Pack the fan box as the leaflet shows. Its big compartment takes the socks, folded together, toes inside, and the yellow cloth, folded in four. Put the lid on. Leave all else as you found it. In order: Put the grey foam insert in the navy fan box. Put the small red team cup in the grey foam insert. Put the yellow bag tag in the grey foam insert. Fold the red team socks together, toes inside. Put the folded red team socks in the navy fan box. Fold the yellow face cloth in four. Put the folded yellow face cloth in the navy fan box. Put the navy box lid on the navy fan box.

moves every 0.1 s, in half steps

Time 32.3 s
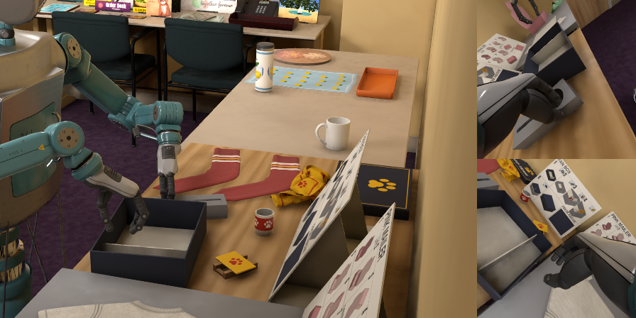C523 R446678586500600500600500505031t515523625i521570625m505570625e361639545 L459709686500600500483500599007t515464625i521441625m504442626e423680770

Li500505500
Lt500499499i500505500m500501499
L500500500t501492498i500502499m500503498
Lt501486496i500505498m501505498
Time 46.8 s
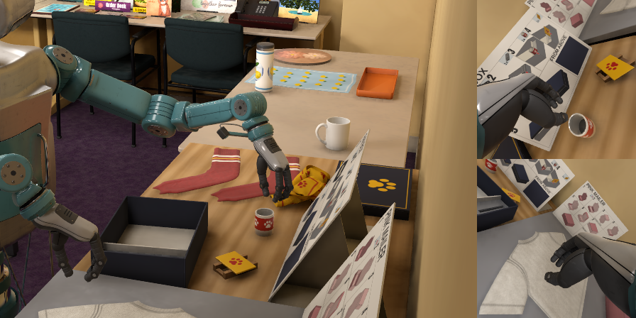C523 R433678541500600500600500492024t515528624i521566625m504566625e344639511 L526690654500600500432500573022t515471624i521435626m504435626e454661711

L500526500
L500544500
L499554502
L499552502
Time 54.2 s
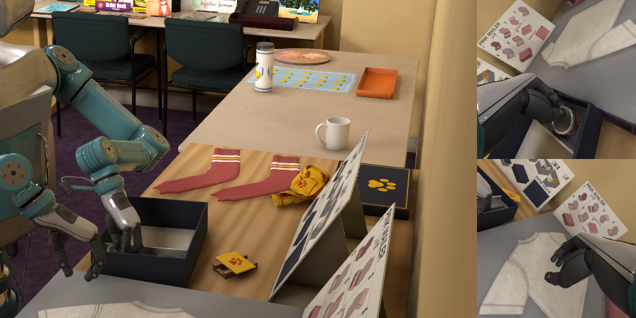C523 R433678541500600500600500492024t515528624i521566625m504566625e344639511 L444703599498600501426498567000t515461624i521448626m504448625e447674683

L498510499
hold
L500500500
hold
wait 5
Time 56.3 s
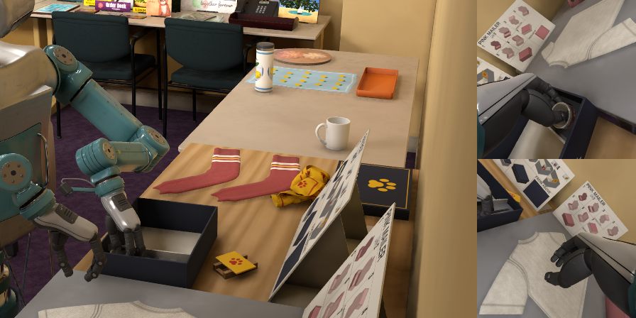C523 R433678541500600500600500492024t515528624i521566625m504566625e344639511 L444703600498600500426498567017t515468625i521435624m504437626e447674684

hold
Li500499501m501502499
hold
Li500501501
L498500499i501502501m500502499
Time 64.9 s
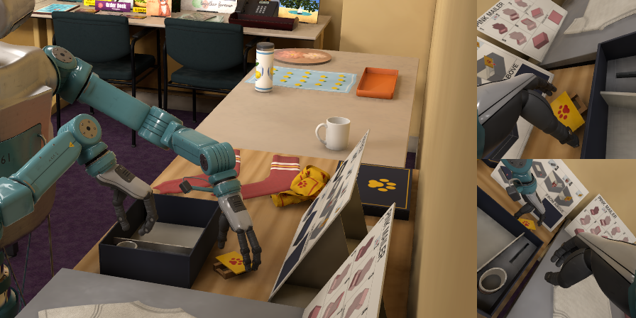C523 R452679588500600500597500475024t515528624i521566625m504566625e391649534 L505710613500600500442500582096t515511623i522395624m504395625e455664695

L500528500
L498518499
hold
hold
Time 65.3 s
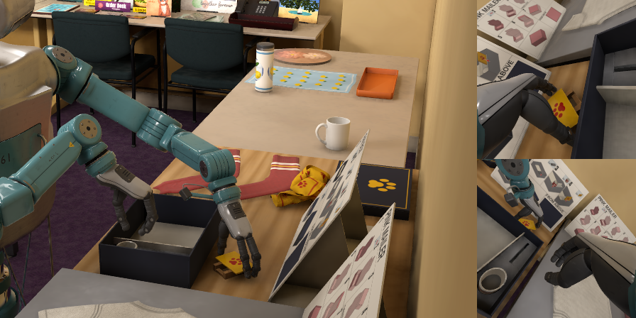C523 R452679588500600500597500475024t515528624i521566625m504566625e391649534 L505713613500600500442500582096t515511623i522395624m504395625e454665695

hold
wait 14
Lt500492501i500508501m500504500
Lt500486501i500514501m500510500
Lt500486501i500514501m500512500
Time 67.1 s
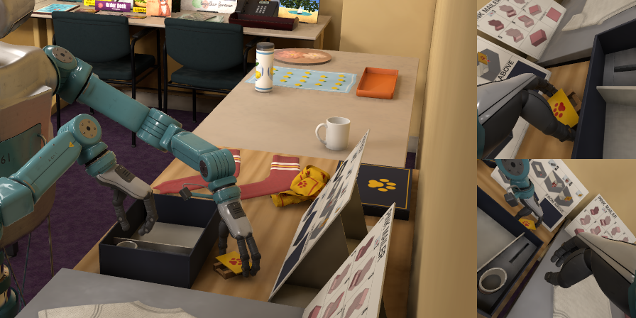C523 R452679588500600500597500475024t515528624i521566625m504566625e391649534 L505713613500600500442500582083t515502624i522405625m504402625e454665695

Lt500495500i500505500m500512500
Lt500497501i499502501m500498500
Lt500492501i499504501m500497500
Lt500487502i499507501m500498500
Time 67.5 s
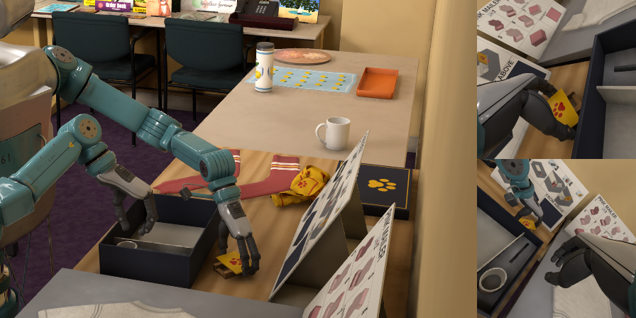C523 R452679588500600500597500475024t515528624i521566625m504566625e391649534 L505713613500600500442500582082t515501624i521405626m504403625e454665695

Lm500501500
Li500509501m500502500
Lm500503500
Lt501490500
hold
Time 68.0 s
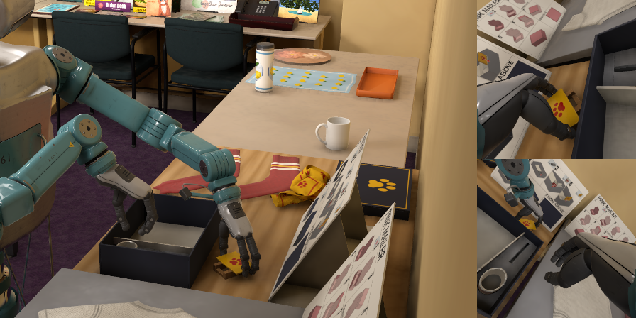C523 R452679588500600500597500475024t515528624i521566625m504566625e391649534 L505713613500600500442500582081t515500625i521405626m504404625e454665695

hold
R498496499502494496500 L500494500
R498492499503484493500 L500482500
R496484498506472485500 L500460500
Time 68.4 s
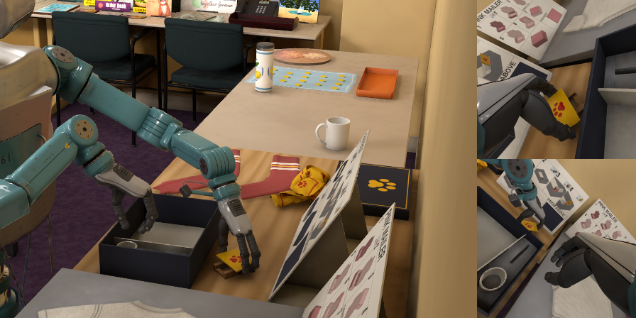C523 R452678588504600502598497483024t515528624i521566625m504566625e389649532 L505711613500600500442500582081t515500624i521405626m504404625e455665695

R494478498510462480500 L500440500
R491474496512454477500 L496422498499498502500
R493474497512450477500 L488414497496496505500
R493474497513450475500 L467424495486490512500
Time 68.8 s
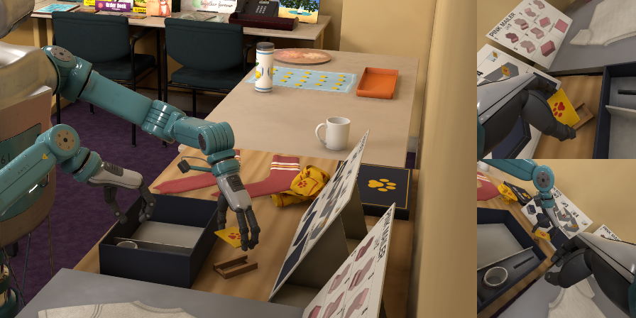C523 R451673588517598513597481515024t515528624i521566625m504566625e377650523 L503694612498600497440501580081t515500624i521405626m504404625e457660696

R493474495513452475500 L446440490477484519500
R493474495513452475500e441486469 L426454486470478524500
R495474496513450475500 L416462482464474528500
R495474496513450475500 L410468482464474530500
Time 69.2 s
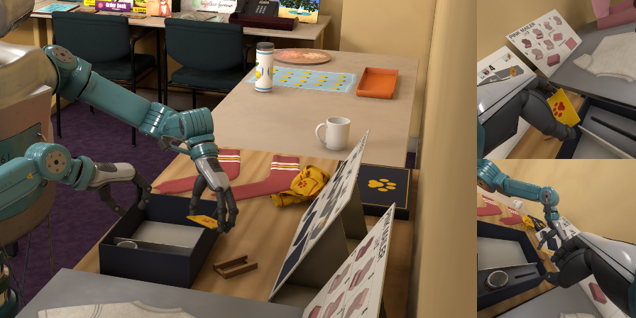C523 R450667588527592530581462545024t515528624i521566625m504566625e365648517 L487685609483595473427506568081t515500624i521405626m504404625e455663702

R496474494513452475500 L409468484463474532500
R498474495513452475500 L410468482463474532500e468542524
R498474495513450475500 L410470482464474530500
R497474497513452475500 L412470483464474530500
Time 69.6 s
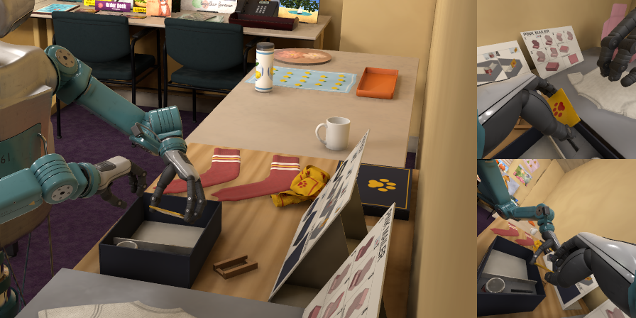C523 R450661587529583547554445564024t515528624i521566625m504566625e362649516 L468678604472579446415505552081t515500624i521405626m504404625e448673707

R496476498512454477500 L416472482466476529500
R497482501510464482500 L436478486476482522500
R498488499507476488500 L458488491484488513500
L481494494491496507500
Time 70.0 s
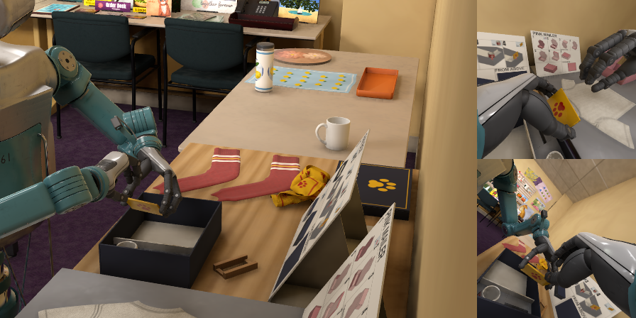C523 R449658587526576559532436569024t515528624i521566625m504566625e366656521 L455673601469565430409500541081t515500624i521405626m504404625e440681706

hold
hold
hold
hold
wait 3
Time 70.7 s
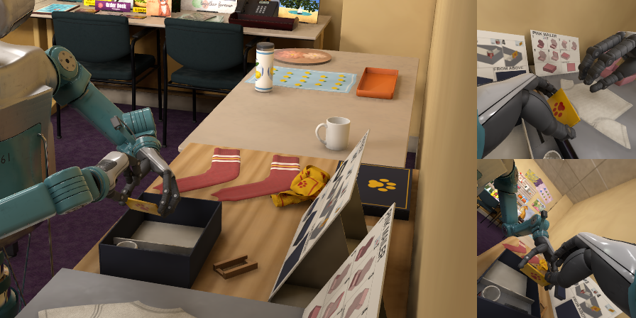C523 R449658588526577559532436570024t515528624i521566625m504566625e367656521 L455673601468564430409500541081t515500624i521405626m504404625e439682706

R503508508
R507518514
R512532524
R516540530498502499500
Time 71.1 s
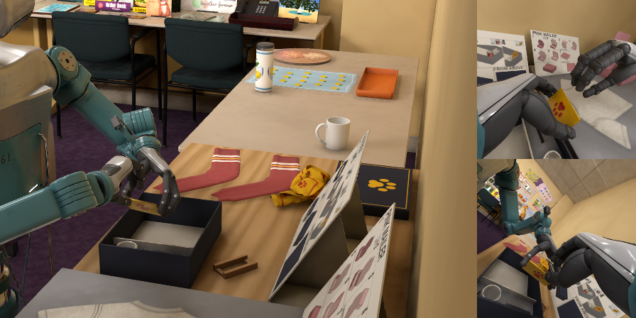C523 R451662591526577559532436570024t515528624i521566625m504566625e368658522 L455673601468564430409500541081t515500624i521405626m504404625e439682706

R514540530
R510530522
R506520516
R504512510
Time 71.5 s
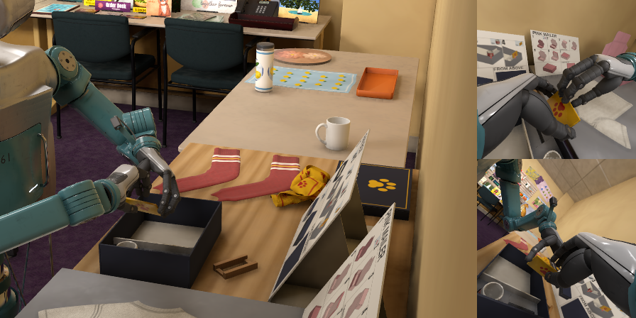C523 R453668596527577558532436570024t515528624i521566625m504566625e370661525 L455673601468564430409500541081t515500624i521405626m504404625e439682706

R503506503
Lt502489501m499502500
hold
hold
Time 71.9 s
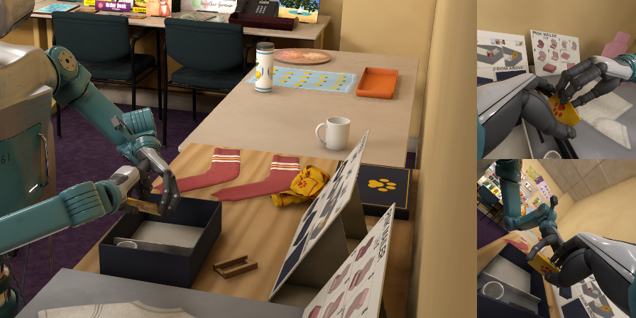C523 R453669596527577558532436570024t515528624i521566625m504566625e370662525 L455673601468564430409500541081t516500624i521405626m503404625e439682706

Rt500505500i500496500m500495500
hold
Ri500496500m500494500
Rt500504500i500496500m500494500
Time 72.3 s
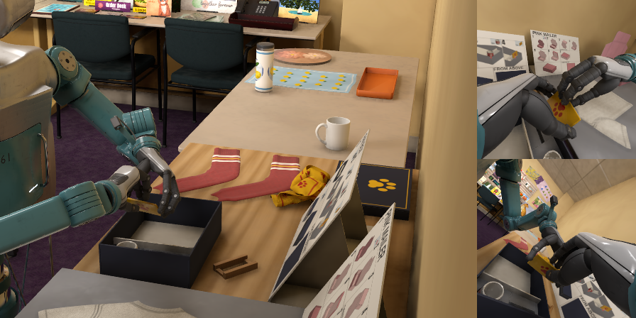C523 R453669596527577558532436570014t515532624i521562625m504560626e370662525 L455673601468564430409500541081t516500624i521405626m503404625e439682706

Rt500504500i500496500m500494500
Rt500504500i500495500m500494500 Lt500489501m501501500
Rt500504500i500495500m500494500
Rt500504500i500495500m500497499
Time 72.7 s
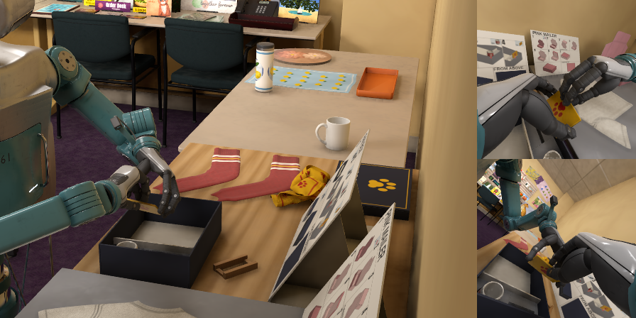C523 R453669596527577558532436570003t515537625i521556625m504554626e370662525 L455673601468564430409500541081t515500624i521405626m504404625e439682706

Rt500504500i500495500m500500499
Rt500499500i500495500
Rt500503499i500498499m500496499
Rt501509497i499496498m500494499
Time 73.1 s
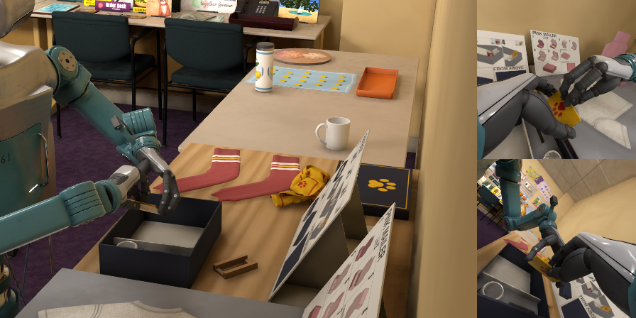C523 R453669596527577558532436570001t515537625i521553626m504553625e370662525 L455673601468564430409500541081t515500624i521405626m504404625e439682706

Rt501515495i499494497m500494498
Ri499493497
Rt501514495m500494497
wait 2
Lt500495500i500504500
Lt499500500i500501500m500501500
Lt500501500i500499500m500499500
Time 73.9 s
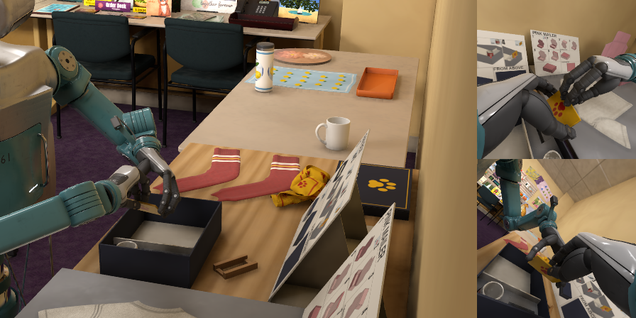C523 R453669596527577558532436570000t515539624i521553625m503553626e370662525 L455673601468564430409500541082t515501624i521404625m504404625e439682706

Lt500501500i500498500m500498500
Lt500502500i500498500m500497500
Lt500503500i500498500m500497500
Lt500506500i500497501m500495500
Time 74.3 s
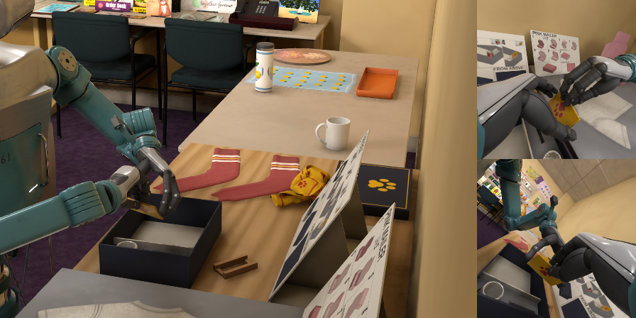C523 R453669596527577558532436570000t515539624i521554625m503553626e370662525 L455673601468564430409500541088t515504624i521402625m504401625e439682706

Li500497500
Lt500503500i500497500m500498500
hold
hold
hold
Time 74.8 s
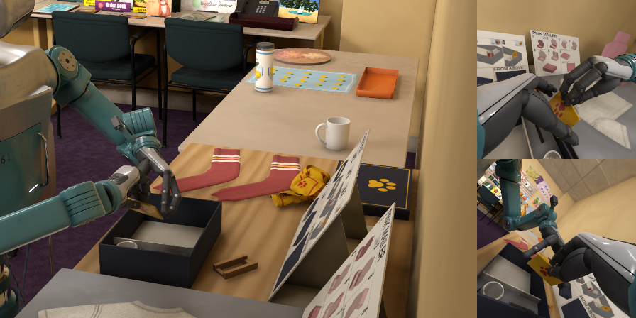C523 R453669596527577558532436570000t515539624i521554625m503553626e370662525 L455673601468564430409500541096t515509624i522397625m504397625e439682706

L504492510
L508480523
R499496497t500512496i500492497m501494497 L518464540503500499500
R498492495 L526456556505500498500
